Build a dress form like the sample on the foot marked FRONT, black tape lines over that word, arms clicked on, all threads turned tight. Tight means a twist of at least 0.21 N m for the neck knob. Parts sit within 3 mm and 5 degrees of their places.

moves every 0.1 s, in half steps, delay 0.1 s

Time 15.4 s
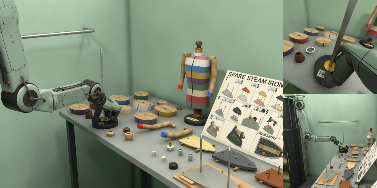C516 R456640649477591534580498560032t522521629i522591631m508554576r486552567e398578539

R531466450500514500500t499500500m500499505r500498504
R518476461500516500500t500501499m500500507r500499506
R509488482500512500500t500502499i500499500m500500507r500499507
R503498495m500500507r500499507
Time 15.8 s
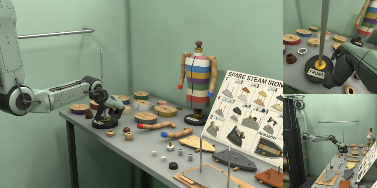C516 R461634641481591536586498552031t522522629i522591631m508553582r486550573e394578534

Rm500499506r500499506
Rm500499505r500499504
R500498500
Rt500498504i499504506
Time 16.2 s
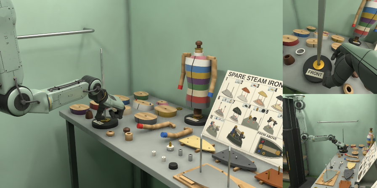C516 R461635641481591536586498551029t522523629i522590631m508552589r487549579e394578534

Rt501489515i498515516
Rt502476519i498527517
Rt500469513i499525510
Rt497477504i500517501
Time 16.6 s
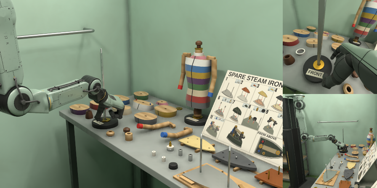C516 R461634641481591536586498551059t523505647i519614649m508552589r487549579e394578534

hold
Rt498496499
hold
hold
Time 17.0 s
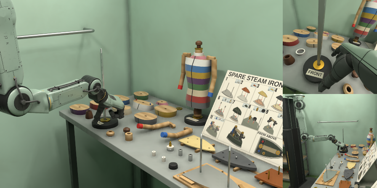C516 R461634641481591536586498551082t520487648i519625648m508552589r487549579e394578534

hold
R498498491500514500500t499501500i500494502
R497496481500526500500t499504501i500489502
R496494474500532500500t500507501i500487501
R497494470498536500500t500510501i500488500
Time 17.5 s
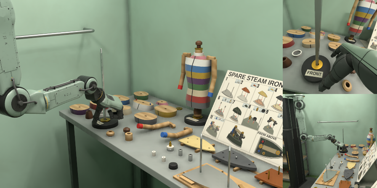C516 R461633636488591539594498533070t519493649i519611650m508552589r487549579e391578531

R497494472500538500500t500511500i500490500
R497496472500538500500t500511500i500490500
R497496472498538500500t500510500i500489500
R497496472500538502500t500510500i500489500
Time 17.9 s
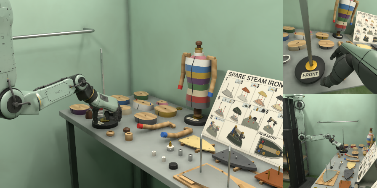C516 R460632631498591541600498508052t519505649i519600650m508552589r487549579e389578526

R496496474500536502500t500511500i500495500
R496498474498536500500t500510500i500495500
R496498474498536500500t500510500i500496500
R498498475500538502500t500507500i501488499m500500499r500500499
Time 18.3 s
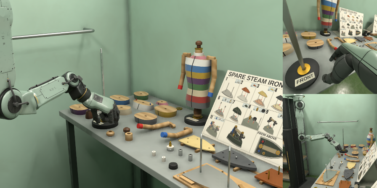C516 R460631624511591540597498476034t519519649i519591650m508552589r487549579e389578526

R498500475500538502500t500499500i500499500m500500501r500500501
R496504474498536501500t501500500m500500501
R496508476498534501500t500501500r500500501
R497510479500530502500t500503500i500501500
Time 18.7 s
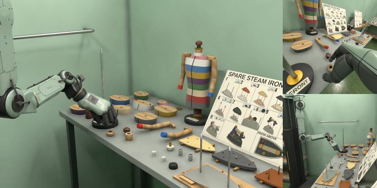C516 R460632618521591536587499451032t520520649i520591650m508552590r487549580e390578528

R498516485500522502500
R500520490498514501500
R500512494498508500500
R499504498
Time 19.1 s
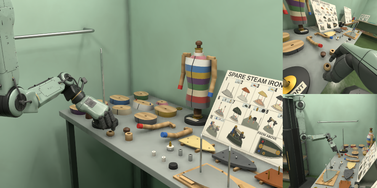C516 R460635616524591533582499443031t520522649i520591650m508552590r487549580e391578530

hold
R500500500
hold
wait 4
R511504499
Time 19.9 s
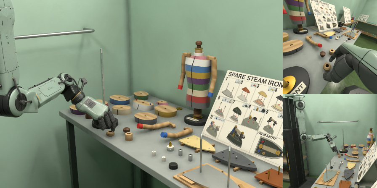C516 R460635616524591533582499443031t520522649i520591650m508552590r487549580e391578530

R521508499501500502500
R516516500
R509522498
R504522499
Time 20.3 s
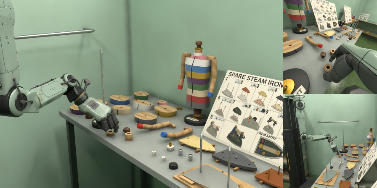C516 R463638616523591533582501443031t520522649i520591650m508552590r487549580e392578531

R502516500
R500508500
hold
hold
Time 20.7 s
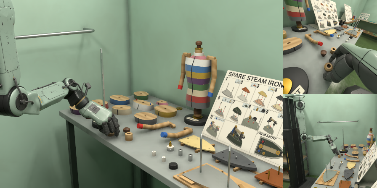C516 R463641616523591534582500443031t520522649i520591650m508552590r487549580e392578532

R500500500t500504500i500497500
Rt500505500i500495500
Rt500505500
Rt500505500i500495500
Rt500505500i500495500
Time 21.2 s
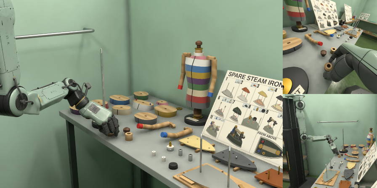C516 R463641616523591534582500443024t520526649i520586650m508552590r487549580e392578532

Rt499505500
Rt499505500i500495500
Rt499505500i500495500
Rt500503499i500497499m500500499
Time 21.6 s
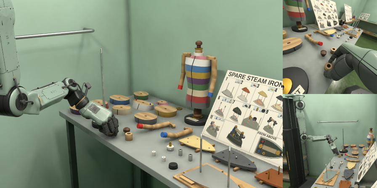C516 R463641616523591534582500443017t520531649i520582650m508552590r487549580e392578532

Rt501507498i501493498m500500497r500500497
Rt501511497i502489497m500499496r500500496
Rt501508498i501493499m500500496
Rt500504499i500496499m500500496r500500497
Rm500500496r500500497
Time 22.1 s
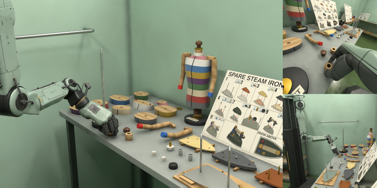C516 R463641616523591534582500443016t520532649i520582650m508552585r487549576e392578532

Rm500500496r500500497
Rr500501497
hold
R500482500m500501499r500501498
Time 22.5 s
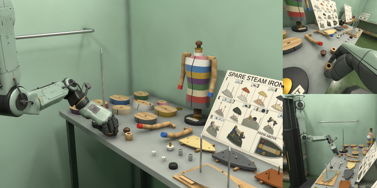C516 R463641616523591534582500443017t520531649i520582650m508552581r487550572e392578532

R500450500
R500432500
R500436500t501505499
R500456500t501506499i501494499m500500499r500501499
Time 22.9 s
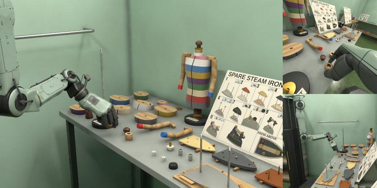C516 R463627616523591534582500443017t520531649i520582650m508553580r487550571e391578531

R502480500t501508499i501493499m500501498r500501498
Rt500506499i501494499m500501497
Rt500504499i500496499m500500499
Rr500500501
R498496500m500499502
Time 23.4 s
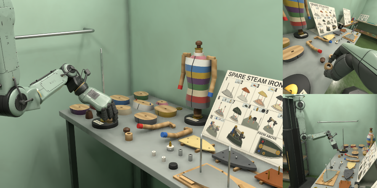C516 R463626616523591534582500443017t520531649i520582650m508553578r487551569e391578531

R498482500e500482500
R500466500e500464500
R500456500e500456500
R500456500e500458500
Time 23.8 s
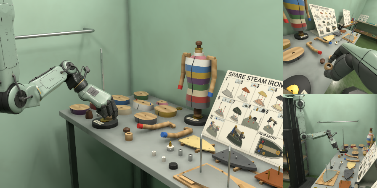C516 R463619616523591534582500443017t520531649i520582650m508553579r486551570e391572531

R500464500e500460500
R500478500e500472500
R500494500
hold
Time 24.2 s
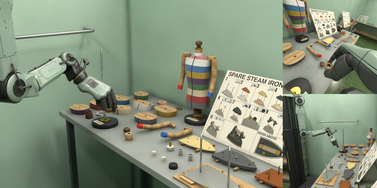C516 R463614616523591533582500443017t520531649i520582650m508553579r486551570e391566531

hold
hold
hold
R500478508500486500500
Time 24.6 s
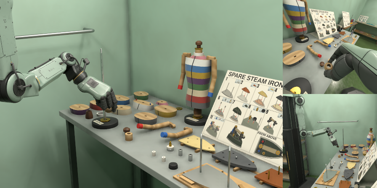C516 R463613616522591534583500444017t520531649i520582650m508553579r486551570e391566531

R500458516500474500500
R499448520500468500500
R500444525500466500500
R500440525500464500500
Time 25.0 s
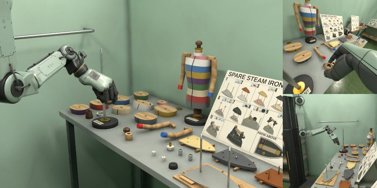C516 R463602621513592538594500466017t520531649i520582650m508553579r486551570e391566529

R500440525500464500500
R500442525502464500500t500505499i501495499r500499501
R500442527502464500500t500504499
R500440525500464498500
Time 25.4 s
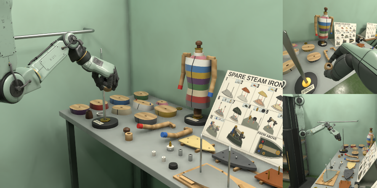C516 R462588627502592540600500494017t520531648i520582650m508553579r487550571e391566530

R500442525500464500500
R501442527502464500500
R501442527502464500500
R500440525500464500500
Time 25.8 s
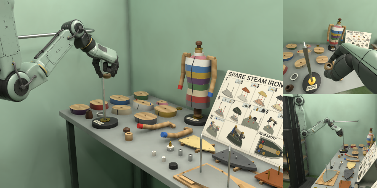C516 R462577632492591540598500518017t520531648i520582650m508553579r487550571e395566536

R500440525500464500500
R500442527500464500500
R500442527500464500500t500505499
R500442527500464502500t501505499
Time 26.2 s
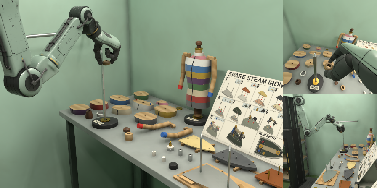C516 R461562639481592535588500548017t520531648i520582650m508553579r487550571e403564546

R500442527500466502500
R502446525502468500500
R501454523502472500500
R500464516500478500500t500506499i500495499
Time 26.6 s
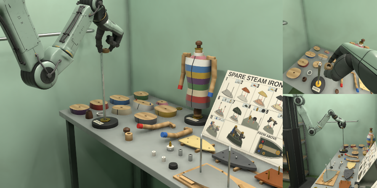C516 R461551644473591530574500567017t520531648i520582650m508553579r487550571e414560556

R499474512500484502500t500504499i500496499
R500486506500492502500
R502494500500498500500
R500498500
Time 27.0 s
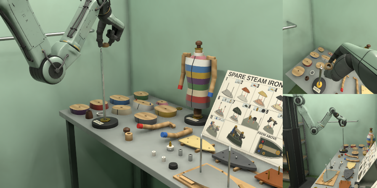C516 R461549645471591528570501571017t520531648i520582649m508553579r487550571e418558559

hold
hold
hold
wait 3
R484500513500500498500
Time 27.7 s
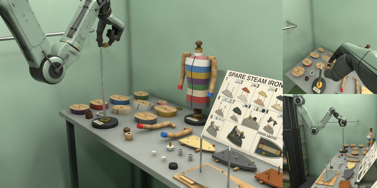C516 R461549645471591528571500571017t520531648i520582649m508553579r487550571e418558559

R471502526501500496500
R471506526
R479508517500500498500
R490506508
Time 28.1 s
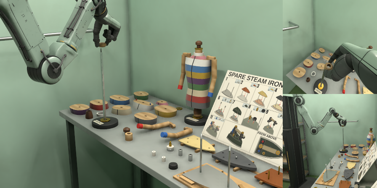C516 R455550650473592529571499571017t520531648i520582649m508553579r487550571e415559560

R498502501502500500500
hold
hold
hold
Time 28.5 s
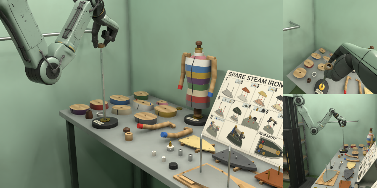C516 R455550650473592529571498571017t520531648i520582649m508553579r487550571e414559560

R500504500
R500508500
R500510500
R500510500
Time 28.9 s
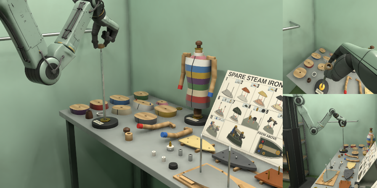C516 R455551650473592529571498571017t520531648i520582649m508553579r487550571e414560559

R500510500
R500510500
R500510500
R500510500
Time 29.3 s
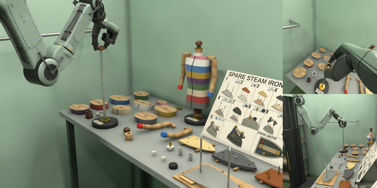C516 R455554650473592529571498571017t520531648i520582649m508553579r487550571e413560558

R500510500
R500510500
R500510500
R500508500
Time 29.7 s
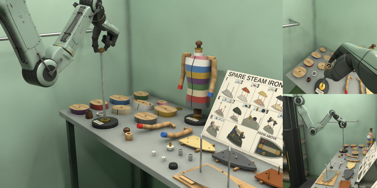C516 R455556650473592529571498571017t520531648i520582649m508553579r487550571e412561557

R500504498
hold
R500500500
hold
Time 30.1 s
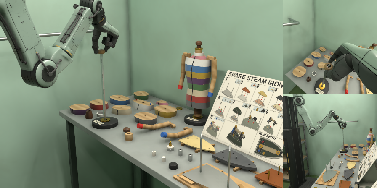C516 R455557650473592529571498571017t520531648i520582649m508553579r487550571e411561556

R500504500
R500524500
R500548500
R498572500
R498588500t500505499i500495499
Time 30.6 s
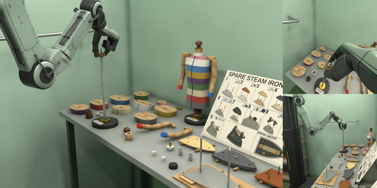C516 R455567650473592529570498571017t520531648i520582649m508553579r487550571e408563552

R500600500
R500606500t500506499i501494499m500501499r500501499
R500610498t500507499i501493499m500501498r500501498
R500610498t501509499i501492499m500501498
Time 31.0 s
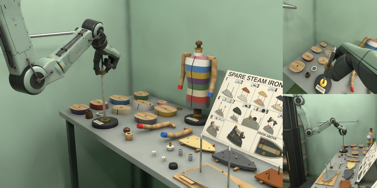C516 R455590650472592529570499571017t520531648i520581650m508554578r486551570e402565545

R500610500t501510498i501491498m500500498r500501498
R500608500t501511498i502489498
R499608498t501510498m500500499
R499606498r500500499
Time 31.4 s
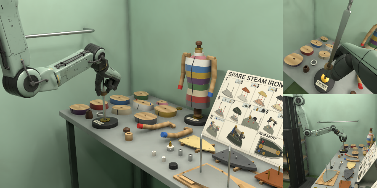C516 R455611650472592529570499571016t520532649i520581650m508554577r486552568e400565541

R500596500
R500580500
R500558500
R500540500
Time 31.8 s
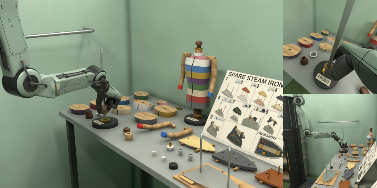C516 R455631650472592529570499571017t520532649i521581650m508554576r486552567e401565542

R500520500
Rt501506499i501493499
Rt500502500i500498500
R500500500t500499500i500501500
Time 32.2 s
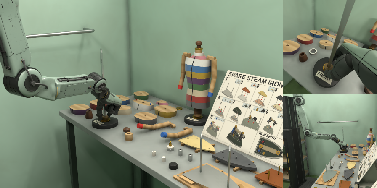C516 R455634650473592529571498571018t520531649i521582650m508554576r486552567e401565543

hold
Rt500499500
Ri500501500
Rt500497500i499503500
Rt500493500i499507500m500499504r500499503
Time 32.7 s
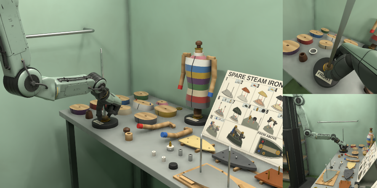C516 R455635650473592529571498571021t520529649i520584650m508554576r486552567e401565543

Rm500499508r500499506
Rm500498509r500499506
Rm500500507r500499507
Rm500500505r500499506
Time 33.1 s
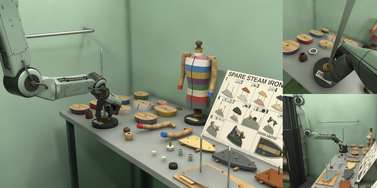C516 R455634650473592529571498571029t520523649i520590650m508552586r487550576e401565543

Rr500498505
Rm500500502
hold
hold
R520480476500502500500t500498500i500502500
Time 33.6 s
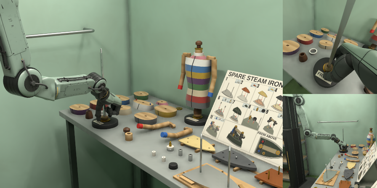C516 R455634650473592529571498571029t520523649i520590650m508552589r487548579e401565543

R536456453500504500500
R525440442500514500500
R500434442500524500500
R467438451500528502500
